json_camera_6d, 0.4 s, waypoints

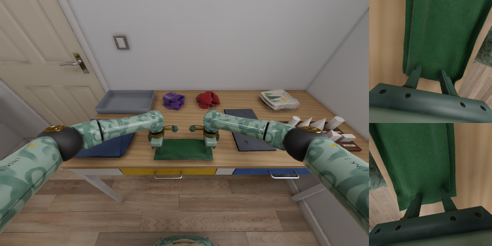R 119 131 684, 0 69 72, -1 -72 69, 44. L -127 133 683, 0 70 72, 0 72 -70, 44. Base. Head 0 46. Camera 598, 0 -70 -72
{"right": {"position": [0.119, 0.131, 0.684], "rotation": [-1.000, 0.006, -0.007, -0.009, -0.721, 0.693], "gripper": 0.044}, "left": {"position": [-0.127, 0.133, 0.683], "rotation": [1.000, 0.005, -0.001, -0.004, 0.716, -0.698], "gripper": 0.044}, "base": [0.000, 0.000, 0.000], "head": [-0.001, 0.800]}

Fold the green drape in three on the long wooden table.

{"right": {"position": [0.119, 0.137, 0.681], "rotation": [-1.000, 0.006, -0.007, -0.009, -0.720, 0.694], "gripper": 0.044}, "left": {"position": [-0.127, 0.140, 0.680], "rotation": [1.000, 0.005, -0.001, -0.004, 0.715, -0.699], "gripper": 0.044}, "base": [0.000, 0.000, 0.000], "head": [-0.002, 0.800]}
